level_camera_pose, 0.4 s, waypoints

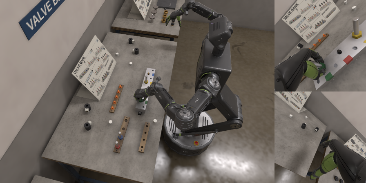R 304 993 1476, 1 100 0, -97 1 24, 96, tips 15 -12 123, 23 106 124, 6 106 125, -10 40 66, -21 39 60. L 20 1141 802, 0 100 -1, 92 0 -40, 19, tips 17 -29 124, 24 -61 125, 6 -64 125, -10 -43 56, -22 -42 51. Base. Camera 1212, 0 80 61, 100 1 0
R576748619501600500403501524096t500500500i500500500m500500500r500500500l500500500 L505785450500600499592500460019t500500500i500500500m500500500r500500500l500500500 B500500500

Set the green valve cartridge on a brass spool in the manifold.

Ri499500500m499500500 L505786450499600499555499417004t496479492i499506497m500511495
